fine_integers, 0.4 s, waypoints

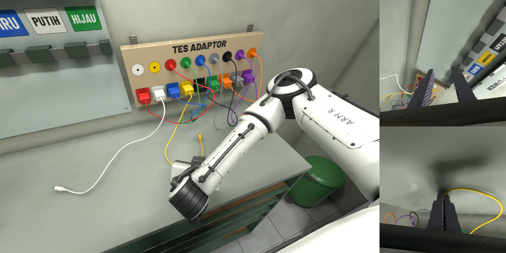R 442 -194 21, 65 -44 -62, 56 83 0, 3. L 488 360 246, 86 -50 -12, 37 45 81, 40. Base. Head -22 43. Camera 147 -31 496, 68 -27 -68, -38 -93 0
44249,-19441,2150,6684,21545,-3197,329,48765,36034,24559,11471,12546,3195,3971,0,0,0,-3850,7522

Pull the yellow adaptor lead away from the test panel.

38348,-19009,1989,6730,21556,-3242,487,48760,36028,24563,11471,12549,3197,3971,21,-2,1,-3839,7521
